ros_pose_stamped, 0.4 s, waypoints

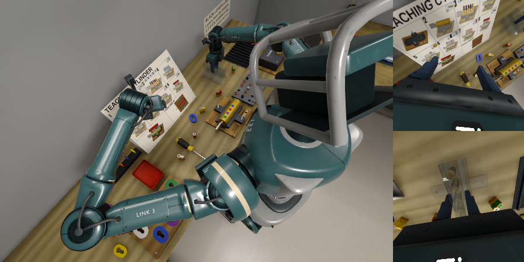R 616 -218 72, 1 2 -100, 31 -95 -1, 30. L 438 237 281, 47 -23 -85, -43 -90 0, 90. Base. Camera -1 299 823, 41 -23 -88, -59 -81 -7
right_pose: {position: {x: 0.6163, y: -0.2185, z: 0.0724}, orientation: {x: -0.988, y: -0.155, z: -0.005, w: 0.007}}
right_gripper: {position: 0.0297}
left_pose: {position: {x: 0.4379, y: 0.2375, z: 0.2808}, orientation: {x: 0.938, y: -0.211, z: 0.266, w: 0.061}}
left_gripper: {position: 0.0900}
base: {forward: 0.0000, left: 0.0000, turn_left: 0.000}

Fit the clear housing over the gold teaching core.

right_pose: {position: {x: 0.6165, y: -0.2186, z: 0.0727}, orientation: {x: -0.988, y: -0.155, z: -0.006, w: 0.005}}
right_gripper: {position: 0.0003}
left_pose: {position: {x: 0.4376, y: 0.2375, z: 0.2810}, orientation: {x: 0.938, y: -0.211, z: 0.266, w: 0.061}}
